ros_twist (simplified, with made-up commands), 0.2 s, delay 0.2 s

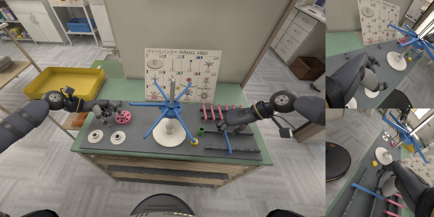R 411 -280 117, 1 0 -100, 13 99 0, 30, tips 15 24 125, 24 69 125, 7 70 125, -10 40 66, -21 39 60. L 461 208 144, -44 -66 -60, -89 43 17, 38, tips 15 -10 124, 15 -83 126, 6 -44 74, -10 -40 66, -21 -39 60. Base. Head 0 51. Camera 126 0 629, 63 0 -78, 0 -100 0

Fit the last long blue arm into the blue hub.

right_twist: {linear: {x: -0.010, y: -0.018, z: -0.022}, angular: {x: -0.01, y: 0.00, z: 0.03}}
right_gripper: {position: 0.030}
right_thumb: {thumb_x: 0.000, thumb_y: 0.000, thumb_z: 0.000}
right_index: {index_x: 0.000, index_y: 0.000, index_z: 0.000}
right_middle: {middle_x: 0.000, middle_y: 0.000, middle_z: 0.000}
right_ring: {ring_x: 0.000, ring_y: 0.000, ring_z: 0.000}
right_little: {little_x: 0.000, little_y: 0.000, little_z: 0.000}
left_twist: {linear: {x: 0.000, y: 0.000, z: 0.000}, angular: {x: 0.00, y: 0.00, z: 0.00}}
left_gripper: {position: 0.039}
left_thumb: {thumb_x: 0.000, thumb_y: 0.000, thumb_z: 0.000}
left_index: {index_x: 0.000, index_y: 0.000, index_z: 0.000}
left_middle: {middle_x: 0.000, middle_y: 0.000, middle_z: 0.000}
left_ring: {ring_x: 0.000, ring_y: 0.000, ring_z: 0.000}
left_little: {little_x: 0.000, little_y: 0.000, little_z: 0.000}
cmd_vel: {linear: {x: 0.000, y: 0.000}, angular: {z: 0.00}}
head: {pan: 0.00, tilt: 0.00}
